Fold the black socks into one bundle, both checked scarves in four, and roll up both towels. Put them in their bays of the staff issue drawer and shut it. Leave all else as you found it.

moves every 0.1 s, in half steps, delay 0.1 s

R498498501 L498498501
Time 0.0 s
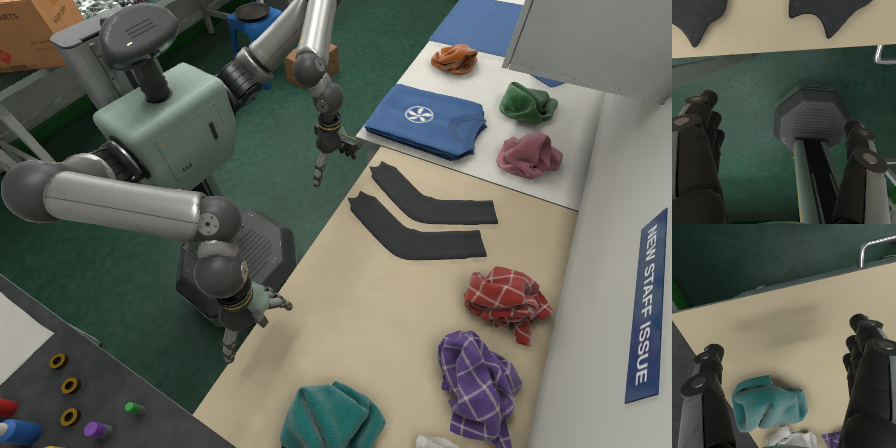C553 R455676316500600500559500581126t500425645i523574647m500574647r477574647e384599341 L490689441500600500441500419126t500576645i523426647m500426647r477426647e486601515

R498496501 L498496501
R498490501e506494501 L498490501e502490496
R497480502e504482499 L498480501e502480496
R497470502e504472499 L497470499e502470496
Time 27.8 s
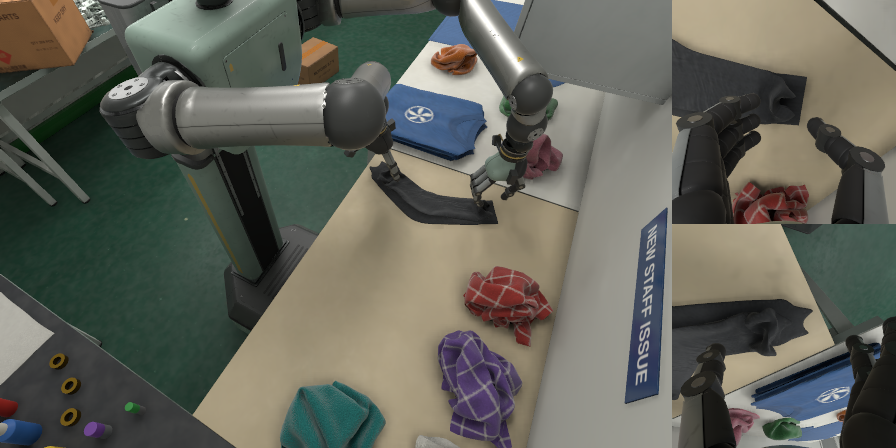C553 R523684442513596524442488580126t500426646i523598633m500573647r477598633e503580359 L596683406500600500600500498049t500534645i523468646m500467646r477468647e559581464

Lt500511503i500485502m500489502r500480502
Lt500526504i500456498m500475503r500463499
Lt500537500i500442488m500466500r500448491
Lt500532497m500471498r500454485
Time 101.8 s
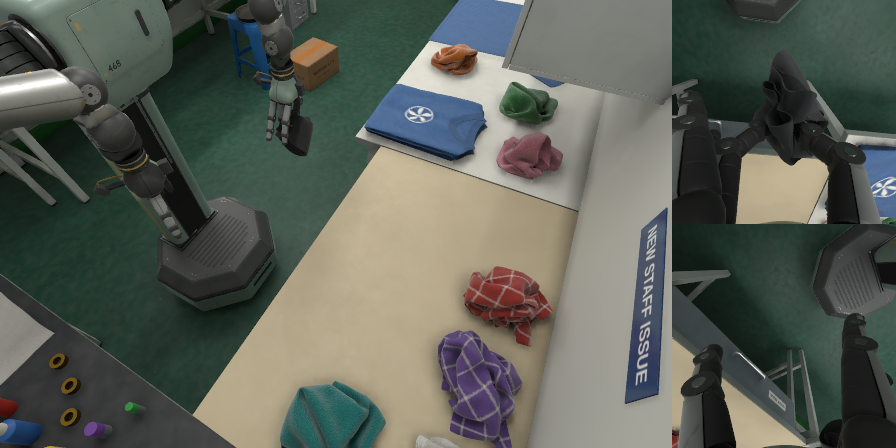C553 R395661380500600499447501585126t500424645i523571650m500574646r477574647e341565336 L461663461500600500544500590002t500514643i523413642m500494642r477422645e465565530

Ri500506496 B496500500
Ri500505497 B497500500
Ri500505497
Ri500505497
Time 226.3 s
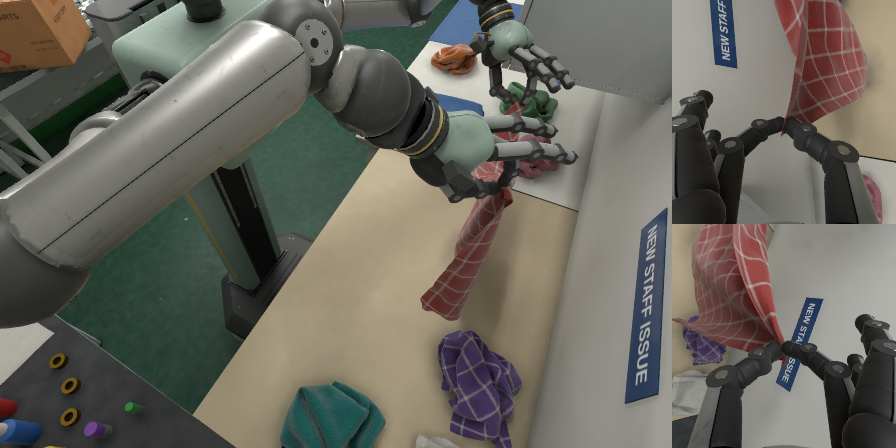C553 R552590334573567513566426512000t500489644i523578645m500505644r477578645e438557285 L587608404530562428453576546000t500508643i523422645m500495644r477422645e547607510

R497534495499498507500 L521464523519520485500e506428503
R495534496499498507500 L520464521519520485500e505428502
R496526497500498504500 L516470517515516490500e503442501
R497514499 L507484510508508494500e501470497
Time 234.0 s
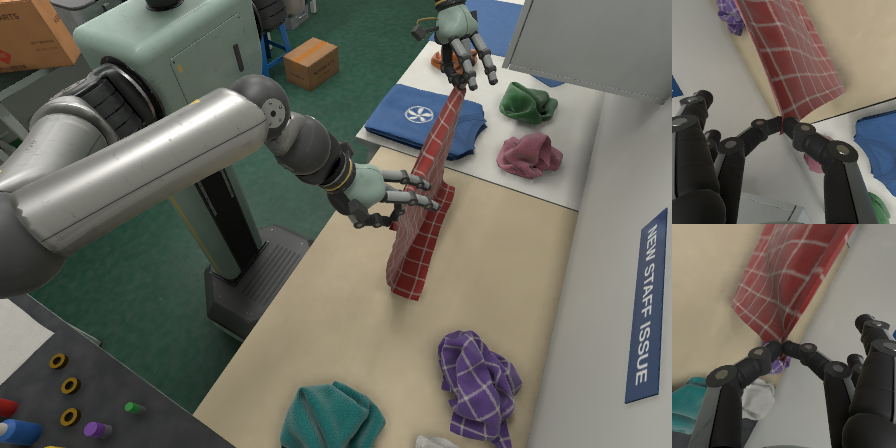C553 R521627349556582511581443516000t500489644i523578645m500505644r477578645e422566295 L563614427521582447470557576000t500507643i523422645m500495645r477422645e520579529

hold
hold
hold
hold
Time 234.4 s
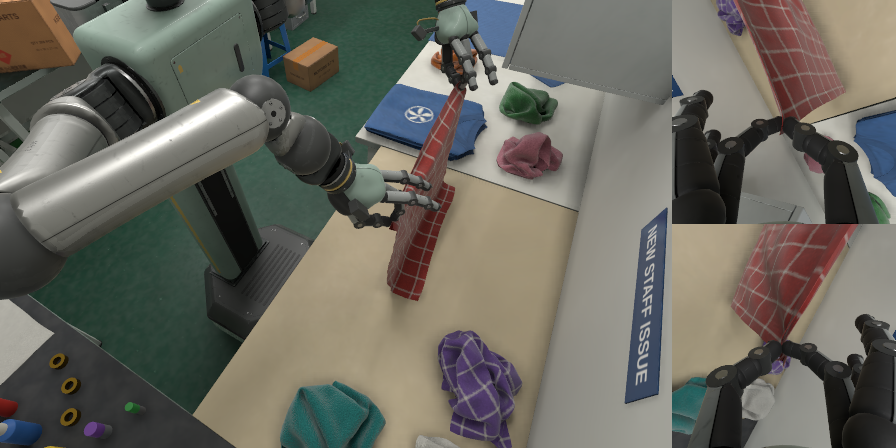C553 R521627349556582511581443516000t500489644i523578645m500505644r477578645e422566295 L563614427521582447470557576000t500507643i523422645m500495645r477422645e520579529

hold
hold
hold
hold
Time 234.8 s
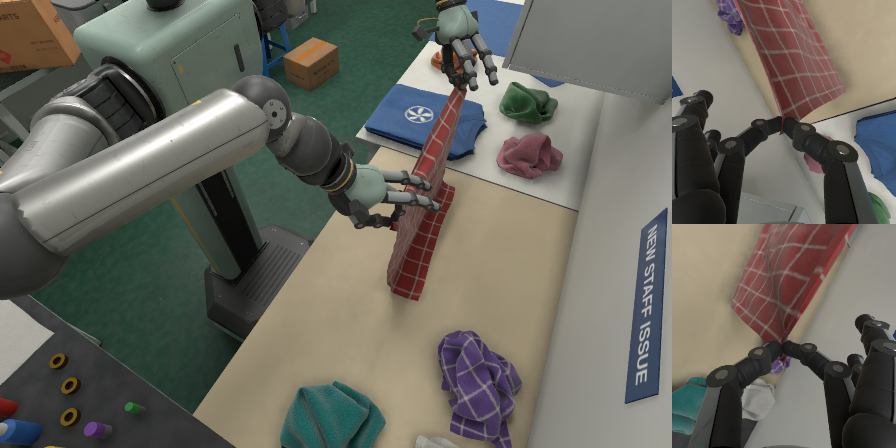C553 R521627349556582511581443516000t500489644i523578645m500505644r477578645e422566295 L563614427521582447470557576000t500507643i523422645m500495645r477422645e520579529

hold
hold
hold
hold
R488508504499500503500 L487510505503500501500
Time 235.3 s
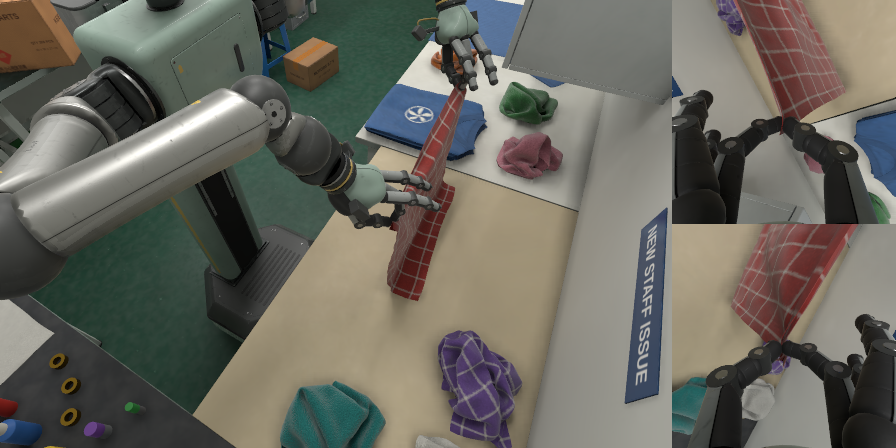C553 R521627349556582511581443516000t500489644i523578645m500505644r477578645e422566295 L563614427521582447470557576000t500507643i523422645m500495645r477422645e520579529

R479520511498498505500 L478520509505502502500e493492508
R475524513498498505500 L474526511505502502500
R475522513498498505500 L474524511505502502500
R476524510498498505500 L474528511506502503500
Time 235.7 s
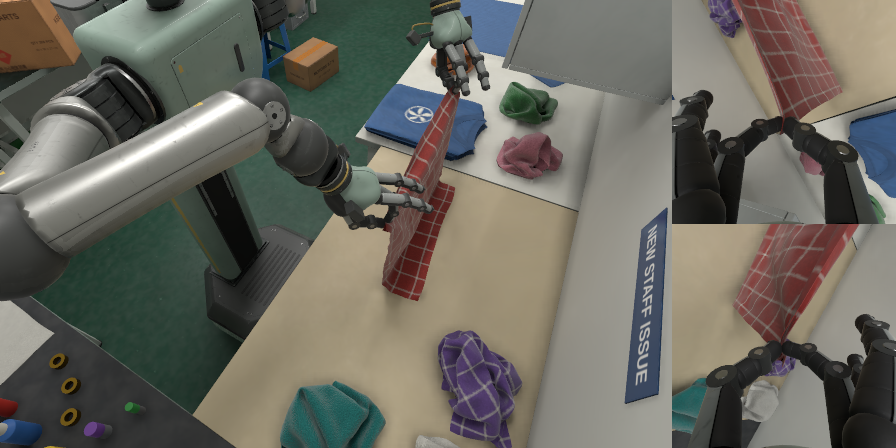C553 R518631351553584511582446518000t500489644i523578645m500505644r477578645e422567295 L560618429520584449470555578000t500507643i523422645m500495645r477422645e519578531

R476526510499496507500 L476526510506502503500
R477526512499496507500 L476526510505502502500
R475524513498498505500m500474484 L476526510505502502500
R475522513498498505500m500473483 L474526511505504502500
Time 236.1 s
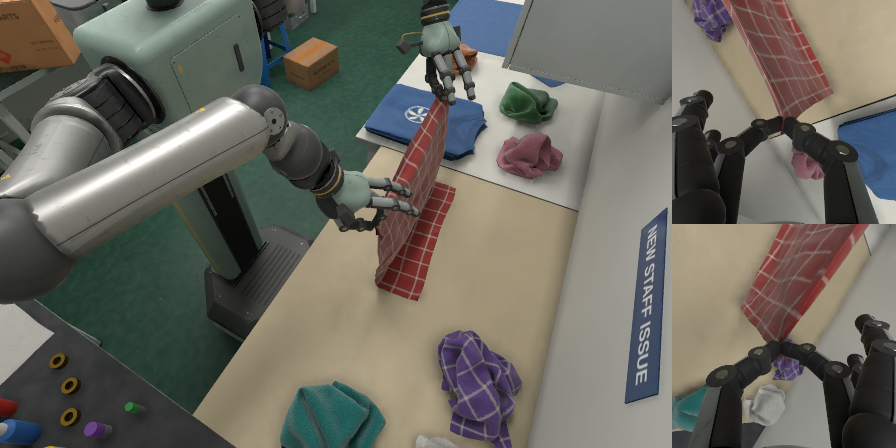C553 R513636353549586511584450520000t500489644i523578645m500504644r477578645e423568295 L555624431518586452470551581000t500507643i523422645m500495645r477422645e518580532

R475522513498498505500 L474524511508504503500
R477524512498498505500 L474524511
R477524512498498505500 L475526509505502502500
R477524512499498507500 L476526510506502503500t500482490
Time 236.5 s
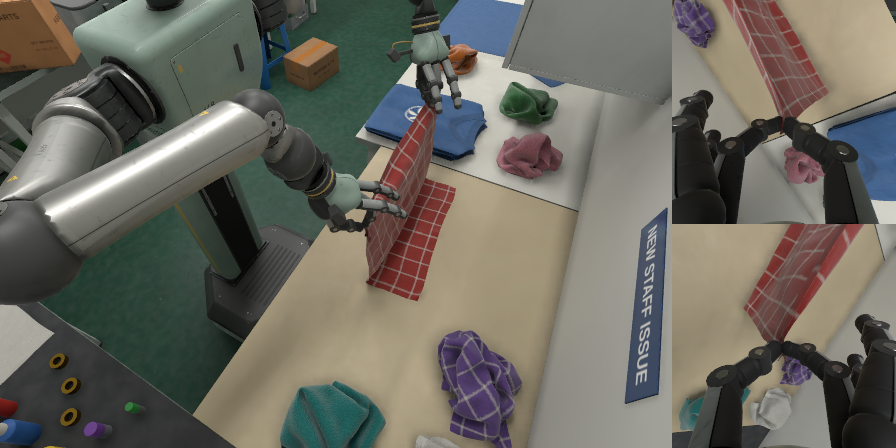C553 R508642356545589511586453522000t500489644i523578645m500504644r477578645e424570295 L550630434516588456471547583000t500507643i523422645m500495645r477422645e517581534

R477522512499498507500 L476524510506502503500
R477522512498498505500e508500503 L474524511505502502500
R477522512498498505500e508500503 L474524511507502501500
R475522513498498505500e507502501 L476526510507502501500
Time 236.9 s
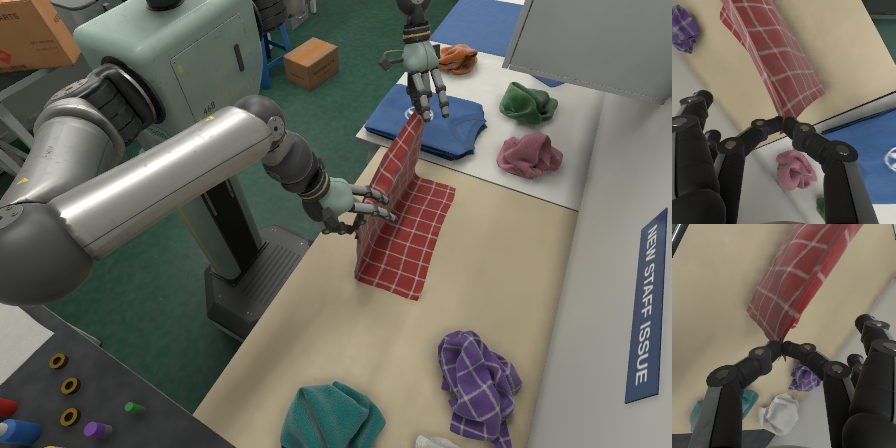C553 R504647358541591510588458523000t500489644i523578645m500504644r477578645e426570295 L545636436513591460471542586000t500506642i523422645m500494645r477422645e516583535

R477524512498496505500 L476526510505502502500
R477524512498498505500 L476526510506502503500
R477524512499498507500 L476524510506502503500
R477522512499498507500 L476524510505502502500
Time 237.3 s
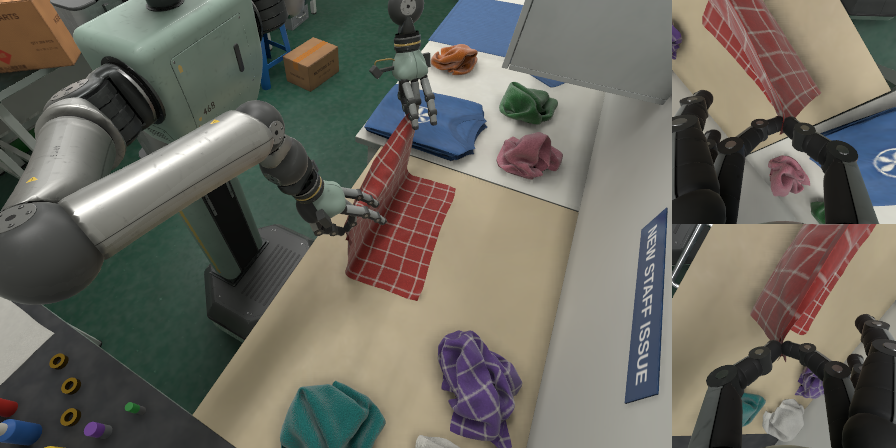C553 R499653361537592510589462525000t500489644i523578645m500504644r477578645e428571296 L540642439512593464472538588000t500506642i523422645m500494645r477422645e516584535

R476522510498498505500 L476524510505502502500
R485512506 L483514507t500482490
hold
L497498499
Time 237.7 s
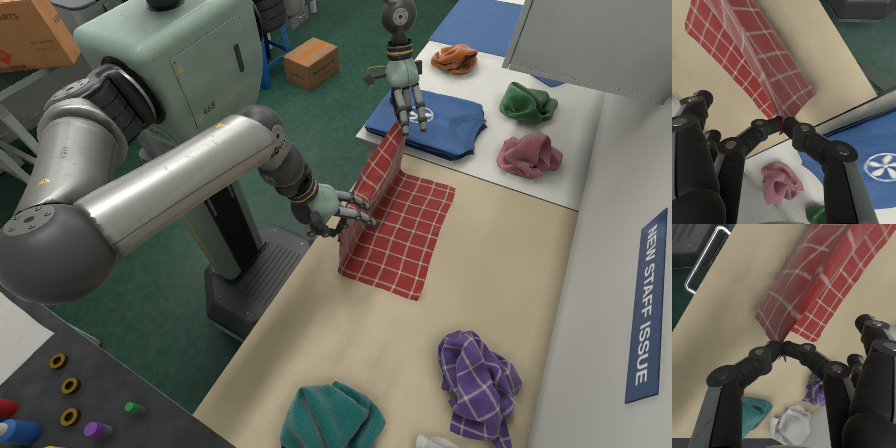C553 R495657363533594510590466527000t500489644i523578645m500504644r477578645e430573297 L536647441510594467473534590000t500506642i523422645m500494645r477422645e516585536

hold
hold
hold
hold
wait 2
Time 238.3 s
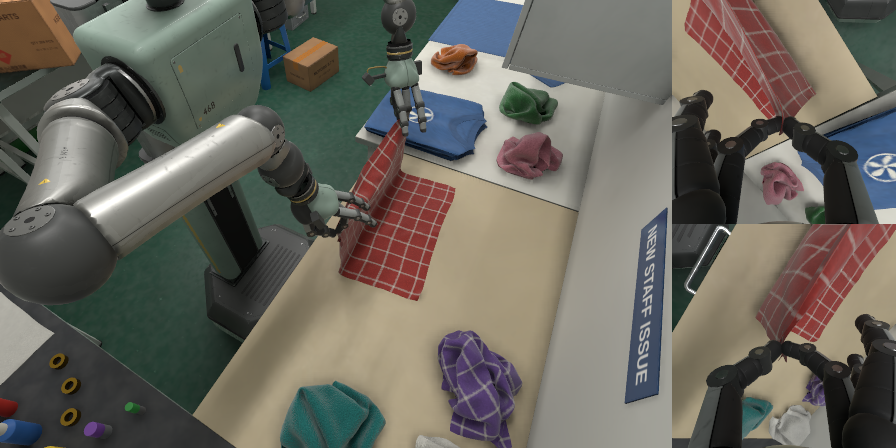C553 R495657363533594510590466527000t500489644i523578645m500504644r477578645e430573297 L536647441510594467473534590000t500506642i523422645m500494645r477422645e516585536

hold
R503508501498500505500 L500512500505500502500
R508518503498500510500 L504526503510500502500e516490483
R512522501497500511500 L508530503511500503500e517486477
R512520498497500511500 L509526500511500503500m500530480e519484476
